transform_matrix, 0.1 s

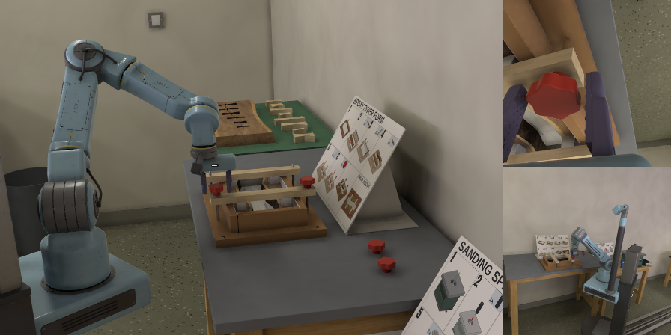R 434 -18 114, 0 0 -100, -79 61 0, 52. Base. Camera -559 -1313 693, 63 71 -31, 74 -67 -5
matrix: -0.615 -0.789 -0.002 0.434 -0.789 0.615 -0.001 -0.018 0.002 0.001 -1.000 0.114; gripper: 0.052
base: 0.000 0.000 0.000

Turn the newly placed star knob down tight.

matrix: -0.259 -0.966 -0.002 0.429 -0.966 0.259 -0.001 -0.026 0.001 0.001 -1.000 0.114
